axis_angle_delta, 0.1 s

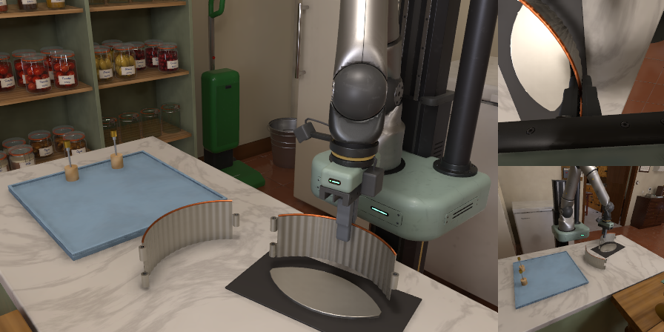R 350 196 81, 0 -1 -100, -97 -26 0, 3. Camera 908 623 484, -59 -70 -39, -77 64 1

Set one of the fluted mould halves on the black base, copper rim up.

position: 0.2 0.0 -0.1; rotation: 0.51 -0.51 -0.70 0.4; gripper: 0.0
